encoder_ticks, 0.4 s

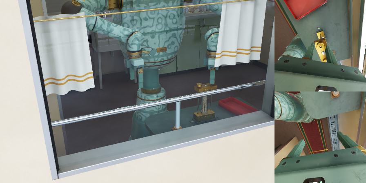R joints 92 51 -125 131 87 -75 20, 291 -216 240, 0 1 -100, 100 -7 0, 110. L joints 63 34 -85 101 96 -100 153, 401 140 214, 0 0 -100, 81 -58 0, 36. Torso joints 554. Base. Camera 1544 -742 778, -84 36 -40, 40 91 -4
3098,2630,623,3537,3043,1197,2274,110,2761,2438,1075,3198,3141,906,3784,36,554,0,0,2048

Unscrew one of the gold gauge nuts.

3098,2631,623,3538,3043,1197,2274,110,2755,2435,1084,3194,3141,898,3503,36,554,0,0,2048
